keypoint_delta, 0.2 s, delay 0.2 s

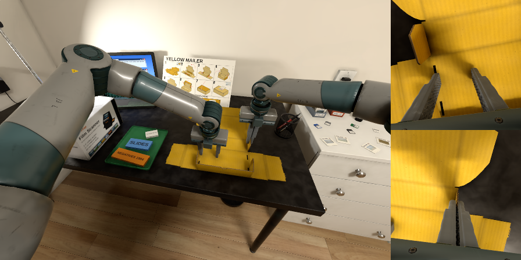R 240 507 531, 2 100 7, 98 -1 -18, 2. L 60 541 487, 6 96 27, 98 0 -22, 58. Base. Head 12 40. Camera 558, 0 64 77, 100 0 0

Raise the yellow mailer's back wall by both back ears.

R488509431515483569507483571 L499514500502500497493499499 B500500500 E500500
